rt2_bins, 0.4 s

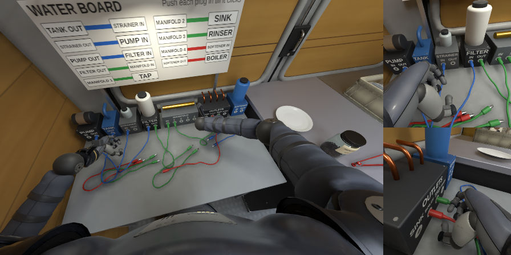R 638 -212 35, 51 -7 -86, 12 -98 15, 12, tips 17 27 108, 18 66 108, 6 43 72, -10 40 65, -21 39 59. L 439 301 142, 18 -46 -87, -93 -37 0, 14, tips 17 -27 106, 17 -67 108, 7 -43 75, -10 -40 66, -22 -39 59. Base. Head -6 54. Camera 122 -7 702, 58 -6 -81, -10 -100 0

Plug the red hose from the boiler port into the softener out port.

0 127 128 130 128 128 128 225 128 128 128 128 127 128 128 128 128 128 128 129 128 128 128 128 128 128 128 128 128 218 128 128 128 128 128 128 128 128 128 128 128 128 128 128 128 128 128 128 128 128
